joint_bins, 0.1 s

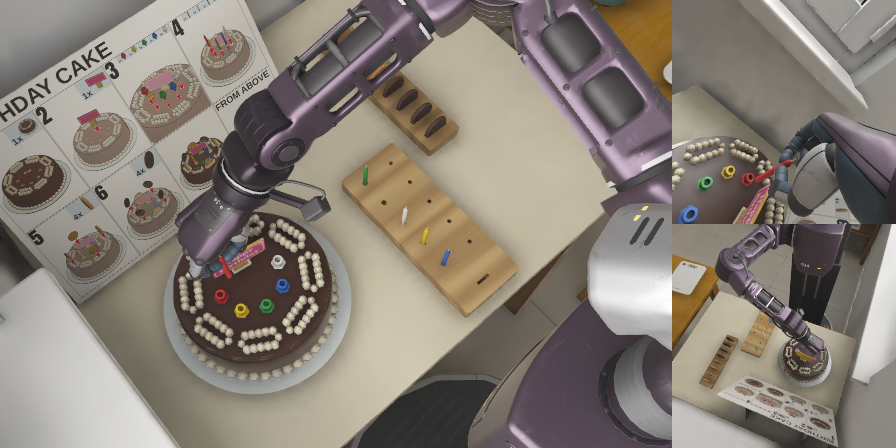R joints 105 18 -118 101 111 -26 -14, 444 101 200, 0 5 -100, 11 99 5, 0, tips 15 30 89, 16 46 91, 5 37 55, -9 35 48, -18 35 44. Torso joints 652. Base. Camera 140 213 991, 28 -28 -92, -72 -70 -1

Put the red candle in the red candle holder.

126 126 128 125 127 129 129 0 128 128 128 128 128 128 128 128 128 128 128 128 128 128 128 128 128 128 128
